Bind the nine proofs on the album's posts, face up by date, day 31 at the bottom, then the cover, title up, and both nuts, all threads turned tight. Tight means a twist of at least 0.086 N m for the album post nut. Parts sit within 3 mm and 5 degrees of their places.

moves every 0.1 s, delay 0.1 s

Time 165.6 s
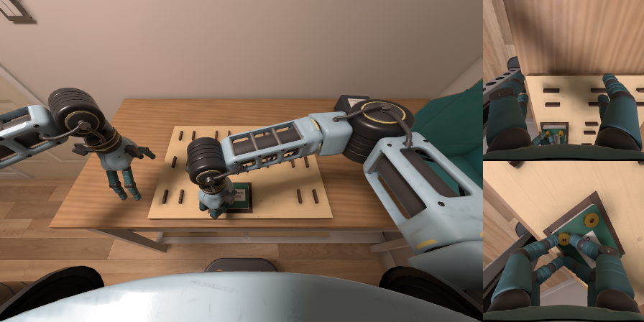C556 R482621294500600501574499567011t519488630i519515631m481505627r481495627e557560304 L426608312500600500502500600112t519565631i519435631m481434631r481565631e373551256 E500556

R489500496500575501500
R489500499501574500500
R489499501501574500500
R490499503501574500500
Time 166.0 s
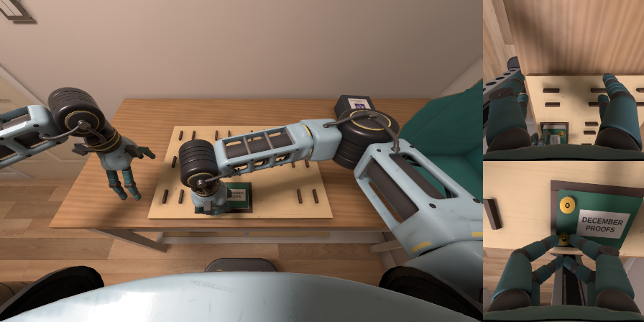C556 R478621293501600500599500487011t519488630i519515631m481505627r481494627e553564303 L426608312500600500502500600112t519565631i519435631m481434631r481565631e373551256 E500556

R491499505501575501500
R493500507501574501500
R495500509501574501500
R497499511501574501500
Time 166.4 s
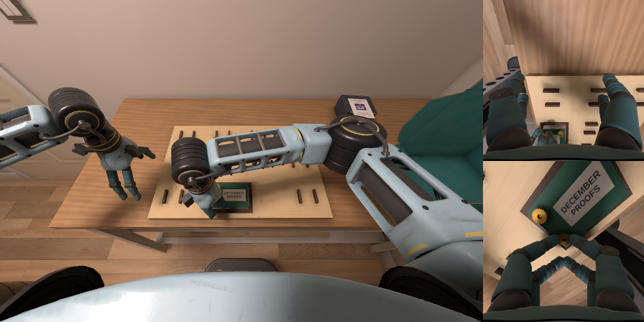C556 R475621295501600500554500416011t519488630i519515631m481505627r481494627e551567303 L426608312500600500502500600112t519565631i519435631m481434631r481565631e374551256 E500556

R500499511501574501500
R503499511501574500500e502514496
R505499509500571500500
R505500506500551500500
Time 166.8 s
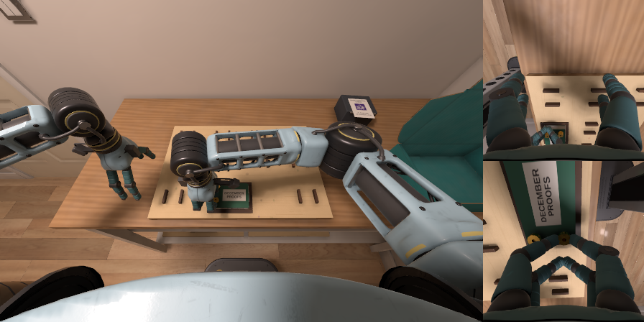C556 R475621299500600500472501404011t519488630i519515631m481505627r481494627e551571301 L426608312500600500502500600112t519565631i519435631m481434631r481565631e374551256 E500556

hold
R502499500501509500500
R501499499
hold
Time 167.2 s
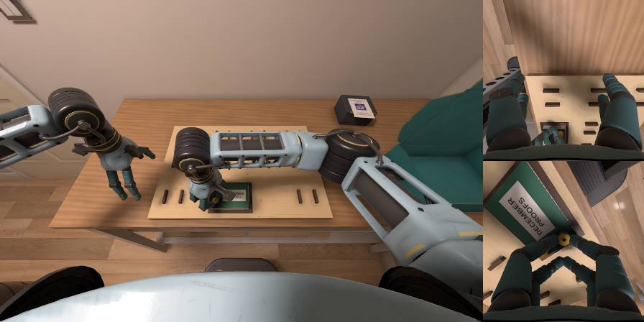C556 R476621300500600500441501419011t519488630i519515631m481505627r481494627e552573301 L426608311500600500502500600112t519565631i519435631m481434631r481565631e373551256 E500556

hold
R501499499500501500500t500508497i500485494m500492496r500508496
Rt500499500i500499500m500501500r500501500
Rt500498500i500502500m500502500r500498500
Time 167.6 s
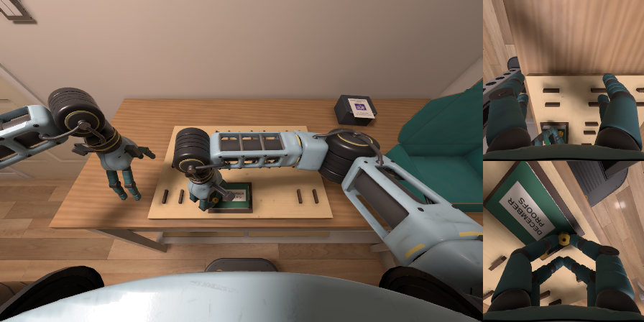C556 R476621300500600501441501420012t519487630i519515631m481505627r481494627e552573301 L426608312500600500502500600112t519565631i519435631m481434631r481565631e373551256 E500556

R501499498500495500500t500496500i500504500m500504500r500496500
R499498495500476500500t500495500i500506500m500508501r500492501
R498497492500453500500t500494501i500506500m500510503r500490503
R498497489500437500500t500496501i500503500m500510503r500490503
